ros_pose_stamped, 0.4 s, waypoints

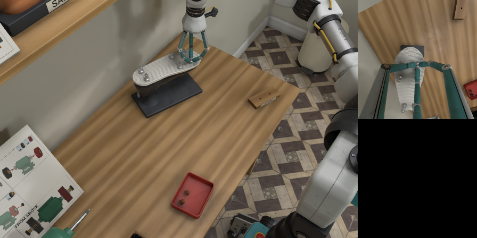R 631 -215 185, 1 0 -100, -68 74 0, 9, tips 0 -11 198, 10 5 199, -9 5 200. Base. Camera 113 537 1071, 35 -47 -81, -78 -63 3
pose: {position: {x: 0.6310, y: -0.2154, z: 0.1846}, orientation: {x: -0.363, y: 0.932, z: -0.002, w: 0.002}}
gripper: {position: 0.0087}
thumb: {thumb_x: 0.0000, thumb_y: -0.0107, thumb_z: 0.1984}
index: {index_x: 0.0096, index_y: 0.0054, index_z: 0.1988}
middle: {middle_x: -0.0091, middle_y: 0.0052, middle_z: 0.1995}
base: {forward: 0.0000, left: 0.0000, turn_left: 0.000}

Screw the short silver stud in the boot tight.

pose: {position: {x: 0.6303, y: -0.2161, z: 0.1853}, orientation: {x: 0.123, y: 0.992, z: -0.001, w: 0.001}}
gripper: {position: 0.0000}
thumb: {thumb_x: 0.0000, thumb_y: -0.0031, thumb_z: 0.1961}
index: {index_x: -0.0019, index_y: 0.0003, index_z: 0.1946}
middle: {middle_x: 0.0026, middle_y: -0.0028, middle_z: 0.1945}
